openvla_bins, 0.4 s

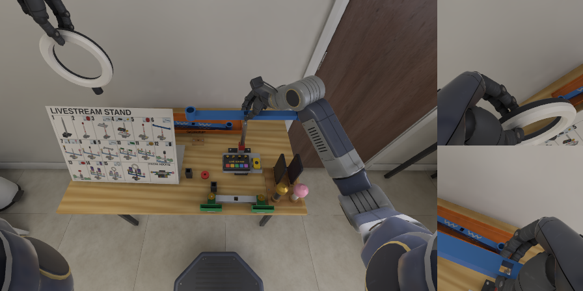R 96 -112 665, -42 51 75, -1 -83 56, 20, tips 15 26 124, 24 61 125, 6 61 125, -10 43 56, -22 42 51. L -363 -258 453, 0 57 82, 1 82 -57, 16, tips 15 -30 125, 24 -61 126, 6 -61 125, -10 -43 56, -22 -42 51. Base. Head 0 55. Camera 804, 0 -57 -82

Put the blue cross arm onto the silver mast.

132 120 146 128 126 125 15 128 128 128 128 128 128 128 128 128 128 128 128 128 128 128 128 128 128 128 128 128 3 128 128 128 128 128 128 128 128 128 128 128 128 128 128 128 128 128 128 128 128
